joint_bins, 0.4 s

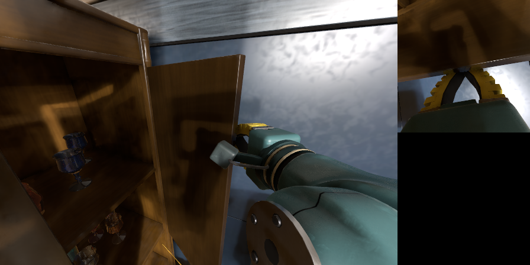R joints 3 28 77 54 33 -79 -101, 577 47 1758, 86 50 -12, 10 6 99, 0. Torso joints 643. Base. Camera 287 32 1879, 87 32 -37, 35 -94 0

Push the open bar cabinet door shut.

108 47 154 201 130 137 137 0 128 128 128 128
